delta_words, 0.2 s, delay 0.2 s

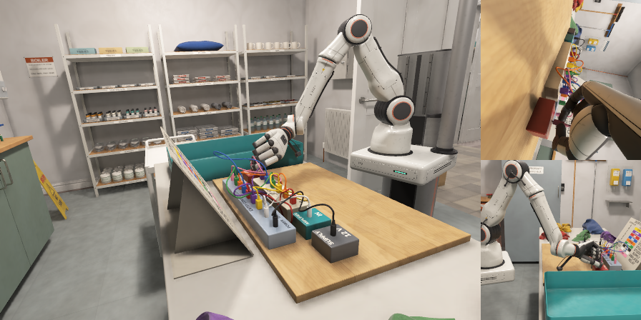R 15 309 937, -89 45 -11, 7 -10 -99, 0, tips 24 54 154, 27 79 156, 9 62 91, -14 59 81, -31 59 73. Base. Camera 388, -2 29 96, 100 6 0

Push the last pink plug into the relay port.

R right 1 down 14 away 1 tipnear 1t504521489i503479488m500501498r499502499l500500500 B500500500
